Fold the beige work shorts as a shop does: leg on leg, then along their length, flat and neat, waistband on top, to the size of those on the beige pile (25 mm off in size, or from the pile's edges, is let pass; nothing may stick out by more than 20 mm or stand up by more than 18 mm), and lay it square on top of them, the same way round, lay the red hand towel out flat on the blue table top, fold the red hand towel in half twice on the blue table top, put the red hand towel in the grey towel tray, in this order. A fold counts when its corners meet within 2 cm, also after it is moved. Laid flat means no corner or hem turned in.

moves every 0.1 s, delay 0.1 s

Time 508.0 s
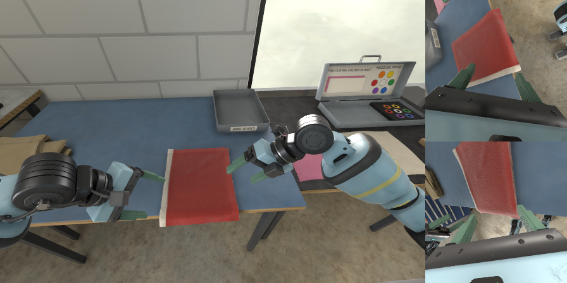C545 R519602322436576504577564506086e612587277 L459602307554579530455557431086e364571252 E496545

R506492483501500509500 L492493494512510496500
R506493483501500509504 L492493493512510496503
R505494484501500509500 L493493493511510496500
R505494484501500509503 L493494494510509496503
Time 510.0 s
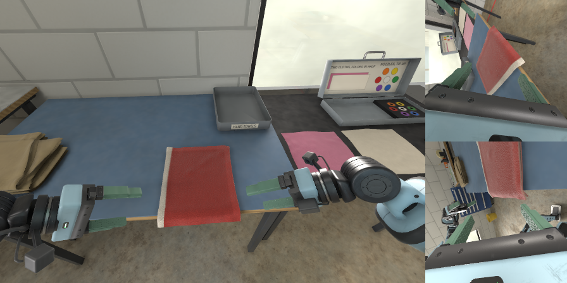C545 R524596302416553507554584508100e628584250 L452596297575557534449582476100e354557226 E496545

R500522501e499525500 L500523500e500526499
R500519501e499523501 L500519500e500524499
R500517500e500521501 L500517500e500522499
R500517500e500521501 L500517500e500522499
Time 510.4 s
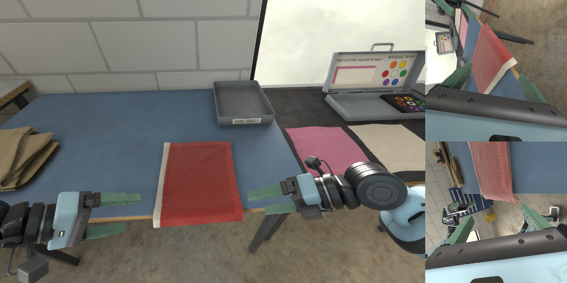C545 R525596299416553507554584508100e628585247 L452596294575557534448582476100e355558223 E496545

R500512500e500519503 L500512501501500500500e500521499
R500505501501500500500e500512502 Le500515498
hold
hold
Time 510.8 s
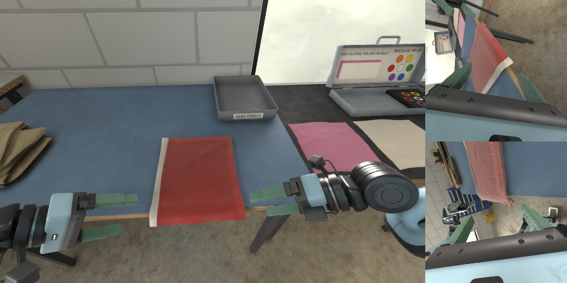C545 R525593298416553507554584509100e628586246 L452593292575557535448582476100e355560220 E496545

hold
hold
R499506499 L501506500
R498512498 L502512500499501499500
R496515498500501500500 L502516501
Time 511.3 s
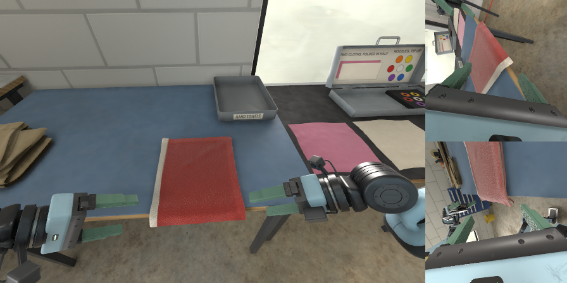C545 R525594297416553507554584509100e628587246 L452595292575557535448582476100e355561220 E496545

R496515499 L503517501
R495516499 L504517502499501499500
R494516499 L505517502
R493514499500501500500 L506516503498501499500
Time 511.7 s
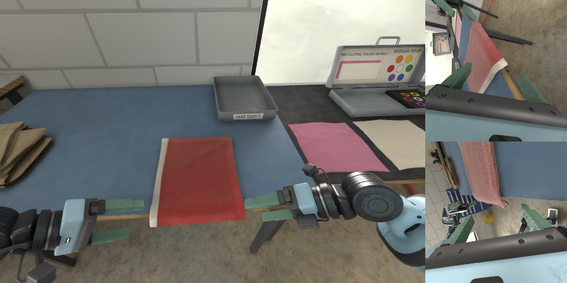C545 R522602297416553508554584509100e626590243 L454602293576556532450583476100e357569221 E496545

R492513498 L507515503
R491511499 L508512503498501500500
R490509499 L509509503499502500500
R489506499 L509506504499501499500
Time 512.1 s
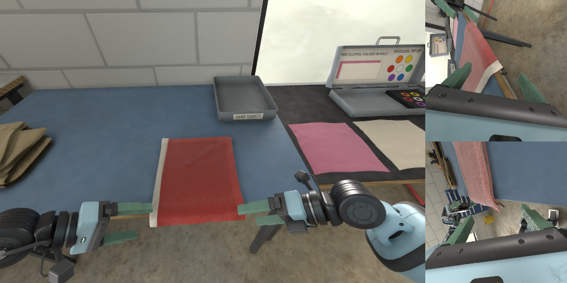C545 R519606296416553509554584508100e624593243 L456608294577556530450583475100e360574223 E496545

R489504499500501500500 L510504504499501499500
R488502500 L511502504
R487501501 L513502504
R486501501 L514502505
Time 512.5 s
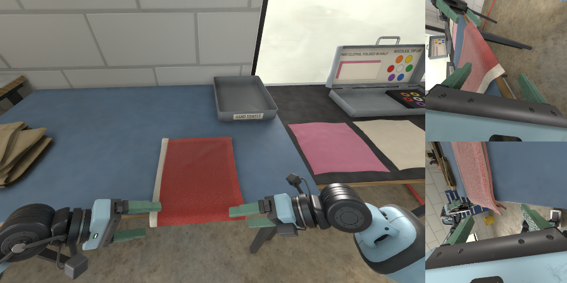C545 R514608296416553509554584508100e619598245 L461610296578556528450583475100e364582227 E496545

R485501501 L514501506
R485500501 L514500505
R485500502 L514500505
R487500502 L514500505
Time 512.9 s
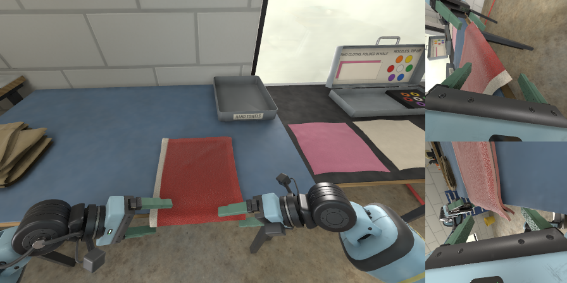C545 R507608297416553509554584508100e613602249 L468610298578556528450583475100e369588231 E496545

R489500501 L512500504
R493500501 L507500502
hold
R500500500
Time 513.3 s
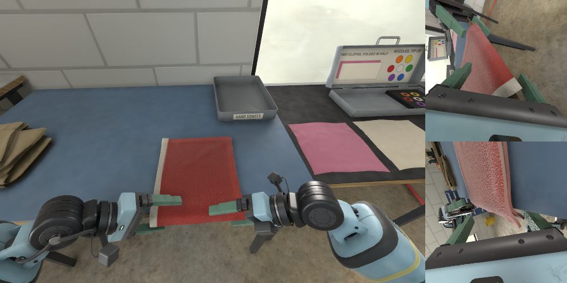C545 R504608297416553509554584508100e610603250 L472610299578556528450583475100e371590234 E496545

hold
hold
R501498501 L500498501
R501496502 L499496501
R501494502500499500500 L499494501
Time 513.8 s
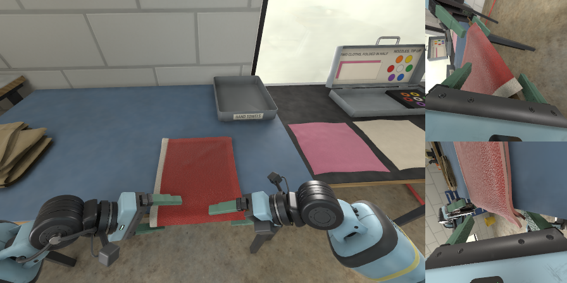C545 R504608298416553509554584508100e610603251 L471609300578556528450583475100e371590234 E496545

R501494500500499500490 L499494500500500501490
R501495499 L499494499
R502496498500500500478 L499494497500500500483
R503496498 L498496496
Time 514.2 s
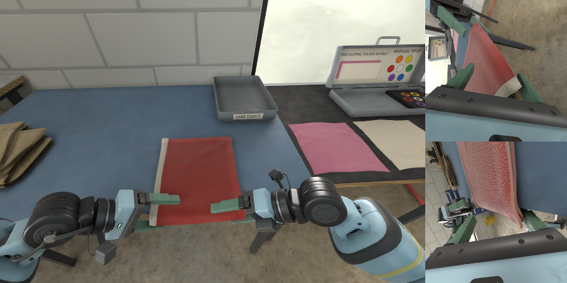C545 R504606298416553509554584508083e611602252 L471607299578556528450583475083e371589235 E496545

R503497498500500500486 L497497496500500500488
R503498499 L497497497
R504499500500500500485 L497497498500500500485
R504499500 L497498498
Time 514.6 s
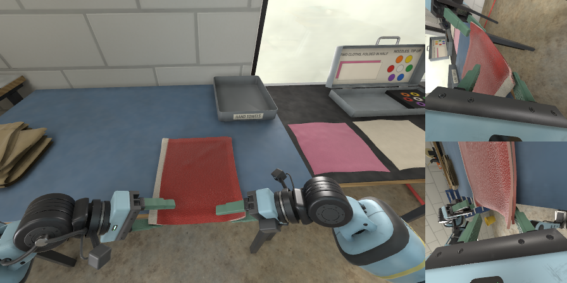C545 R506604297416553509554584508057e612601251 L470606298578556528450583475059e369588234 E496545

R504500500500500500485 L497499497500500500486
R504501500 L497501497
R504501500500500500487 L497501498500500500488
R503502501 L497502498
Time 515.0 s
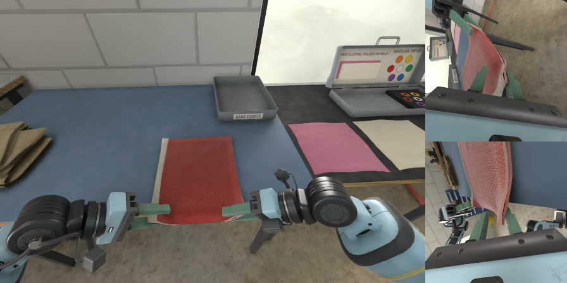C545 R508605297416553509554584508023e614600250 L468605297578556529450583475025e368586232 E496545

R503502501500500500490 L497502498499500500490
R503503500 L497503499
R503503500 L498503499500500500500
L499502499
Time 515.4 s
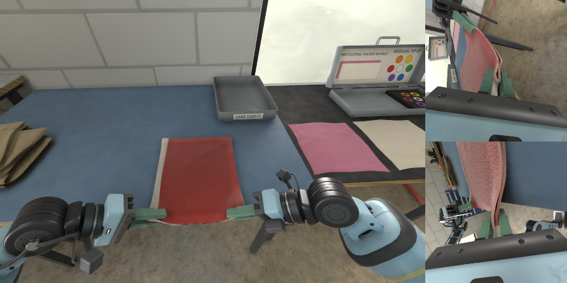C545 R509606297416553509554584508013e615600250 L467606296578556528450582474015e367585231 E496545

hold
hold
R500500500500500500494 L500500500500500500485
R500500500500500500494
R500500500500500500495
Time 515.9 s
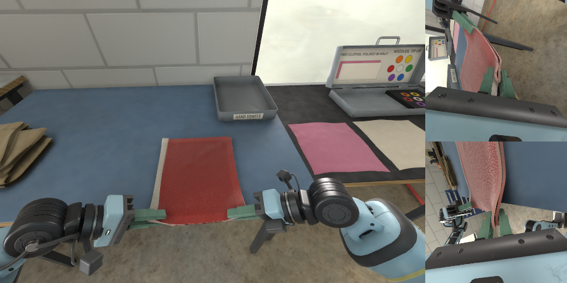C545 R509606297416553509554584508007e615599249 L467607296578556528450583474015e367585230 E496545

hold
hold
hold
R500500500500500500490
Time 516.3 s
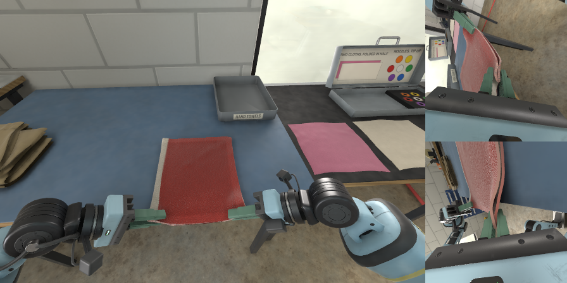C545 R509606297416553509554584508006e615599249 L467607296578556528450583474006e367585230 E496545

hold
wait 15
R500499500499500501500
R500497501495502502500 L500498501496498498500
R500495502491504503500 L499495502493496496500
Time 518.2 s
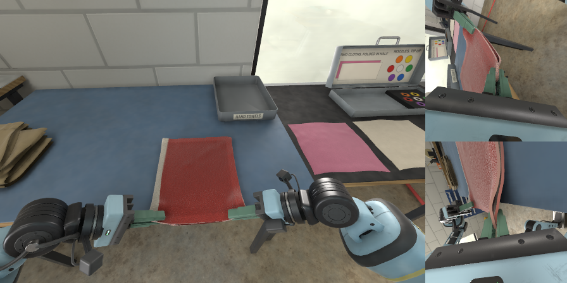C545 R509606297415553508553584508005e615599249 L467607296578556528450583474005e367585230 E496545

R499494502489505503500 L499493502491496495500
R499493502488505504500 L499493502490496495500
R499493503487505504500 L499493503490495494500
R500492504487505504500 L499493504490495494500
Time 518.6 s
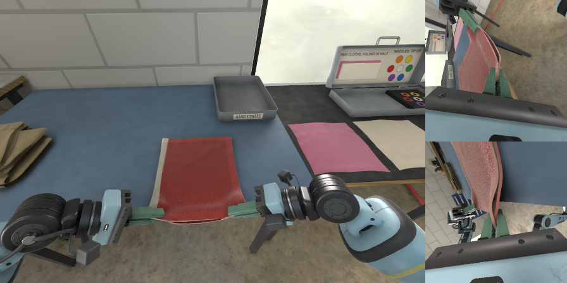C545 R509603298414550506549587492005e614600250 L467604297580555526457581461005e367585231 E496545

R500492505487505504500 L499493504489495494500
R499492505487506505500 L499492505489495494500
R499492505486506505500 L499492505489494494500
R500491506486506505500 L499492505488494494500
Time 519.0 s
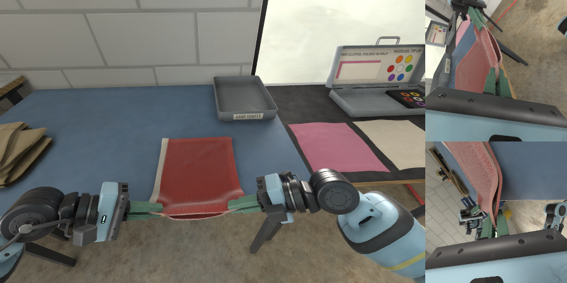C545 R508599300411545504541586469005e613601251 L467601299583551523469577444005e367585232 E496545

R500491507485506505500 L499492505488494494500
R499491507485506505500 L499491506488494494500
R499491507485506504500 L499491507488494493500
R499490508485507505500 L499491508487494493500
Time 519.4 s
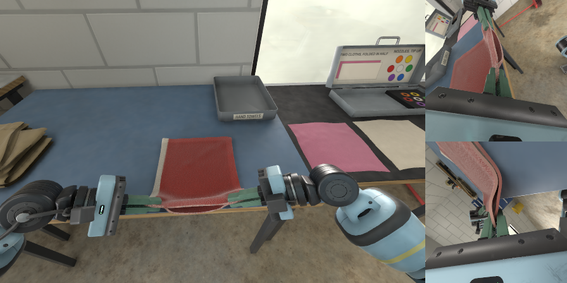C545 R508595303408539502532579448005e611601252 L466597301585547522481568429005e368586234 E496545

R499490508484507505500 L499491508487494493500
R500490509484507505500 L500490508487494493500
R499490509484506505500 L500490508487494493500
R499489509484505505500 L500489509487495493500
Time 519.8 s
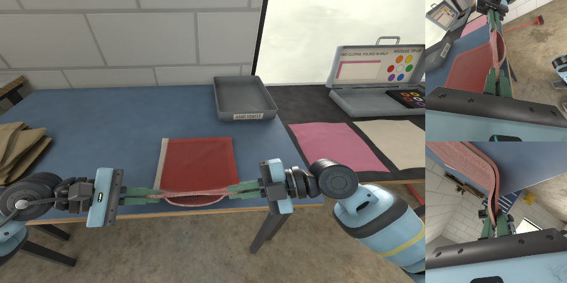C545 R508592306406534503522568431005e610602253 L466594304588543521492556418005e369586236 E496545

R499488510484504504500 L499489509487497494500
R499488511485503504500 L499488510487498495500
R499487512485503504500 L500487511488498495500
R499487513485502504500 L500486513488498495500
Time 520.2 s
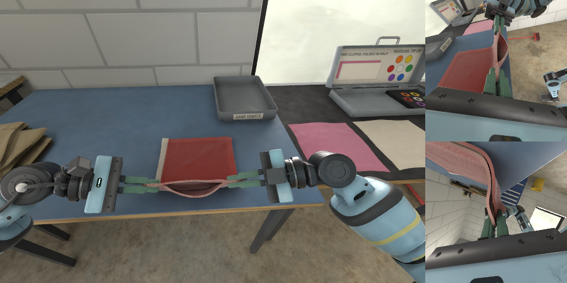C545 R507587310404528501514552416005e608602257 L466589308590539518501540408005e370586240 E496545

R499487514485502504500 L499487514488498495500
R499488515484502504500 L499488514487498494500
R499489515484502503500 L500489514487498494500
R498490516484502503500 L500489515488498495500
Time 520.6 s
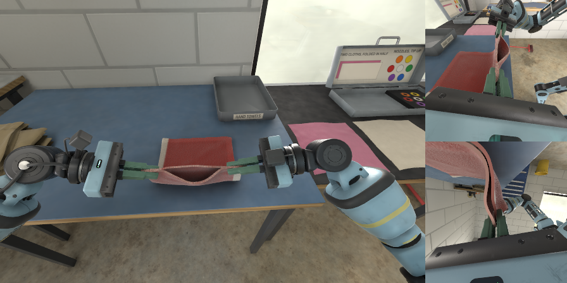C545 R507581317402522498508529405005e604600264 L466583315593534513507520402005e374587247 E496545

R498492516484502503500 L500492515488498495500
R499494515485502503500 L499495514487498496500
R499496514485502501500 L499496514487499497500
R499498514485501500500 L499497514487499498500
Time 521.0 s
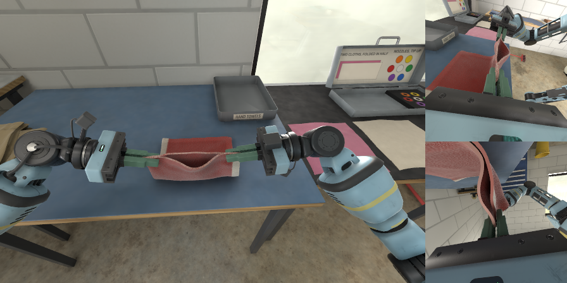C545 R506577323402518496505510401005e602599267 L466580320595530510510503401005e376586251 E496545

R499499515485501499500 L499498514486498499500
R499499515484501499500 L498499514486498500500
R499499514485500499500 L499499514487499500500
R499499514485500499500 L499498514487499499500
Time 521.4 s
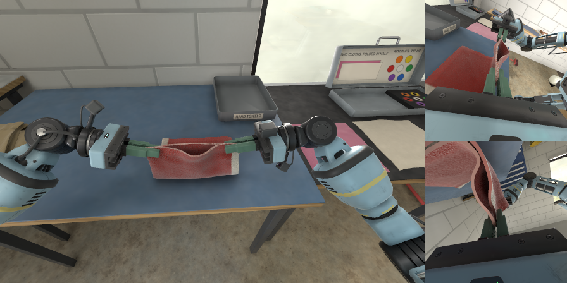C545 R506577330402518493504484401005e598596274 L465579327595530506512481403005e380584259 E496545

R499499514485501498500 L499499515487498499500
R498499514485501498500 L499499514487498499500
R498499513486500499500 L499499513487499500500
R499500513486501499500 L499499513487499500500
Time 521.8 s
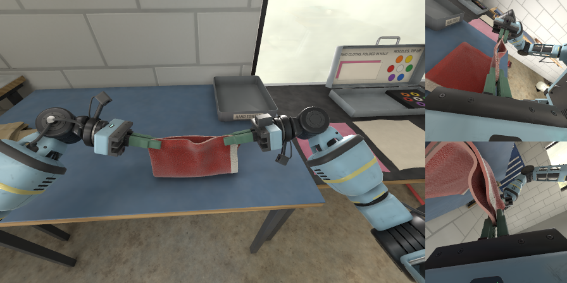C545 R505576335402518490503466406005e596594278 L465578332596530503513465407005e382583263 E496545

R500502513487501497500 L499500513488498501500
R499502513488501495500 L499502513488497502500
R499504513488502494500 L499503512489498503500
R499505512489502494500 L499504512489498503500
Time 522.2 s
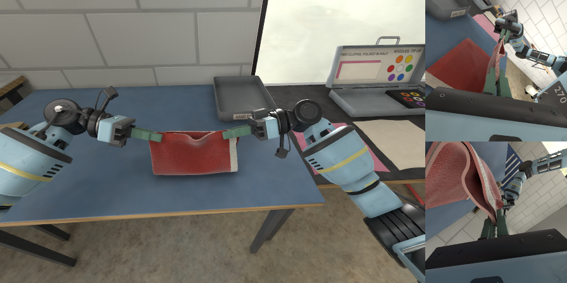C545 R505576341403520488500449414005e593590283 L464578338595531500516449416005e385580269 E496545

R500506511489502495500 L499505512489497503500
R500507511489502495500 L499506512489497502500
R499509511490502495500 L499507511489498502500
R499509511490502495500 L499507510490498503500
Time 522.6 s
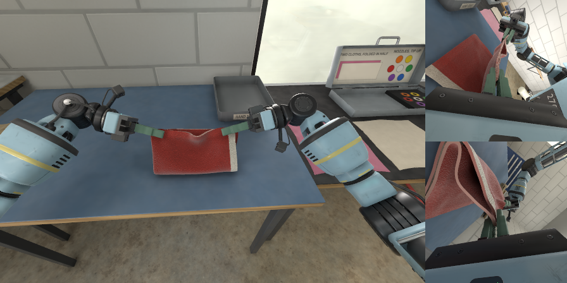C545 R505579346404525487493435424005e591587287 L464581343594534497521437425005e388577273 E496545

R500509510490502495500 L499507510490498503500
R500509510490502495500 L499508510490498502500
R500509510491502495500 L499508510491498502500
R500510509491501495500 L499508509491498503500
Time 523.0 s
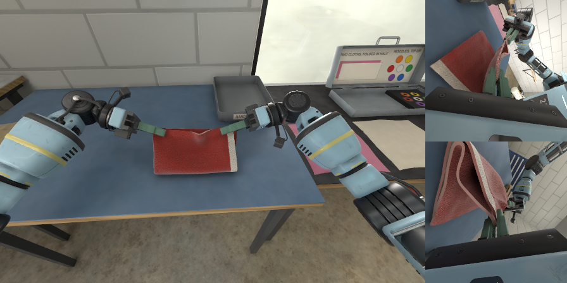C545 R504583351406531485486425436005e587583291 L463584348593537494525426437005e393575278 E496545

R500509508491501495500 L499508508491498503500
R500508507492502496500 L499507507492498502500
R500505504495501497500 L499505505
hold
